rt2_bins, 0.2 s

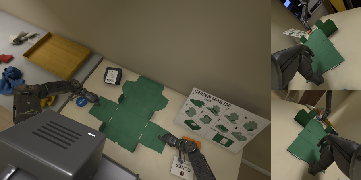R 365 -204 33, 2 21 -98, 9 97 21, 32, tips 13 9 91, 13 69 92, 5 37 62, -8 34 56, -18 33 50. L 367 327 33, 2 -21 -98, -9 97 -21, 32, tips 12 -9 91, 13 -69 92, 5 -36 62, -8 -34 55, -18 -33 50. Base. Camera 141 -112 1036, 41 22 -89, 48 -88 1

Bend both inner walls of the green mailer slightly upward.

0 127 128 122 128 128 128 154 128 128 128 128 128 128 128 128 128 128 128 128 128 128 128 127 127 122 129 127 128 155 128 128 128 128 128 128 128 128 128 128 128 128 128 128 128 128 128 128
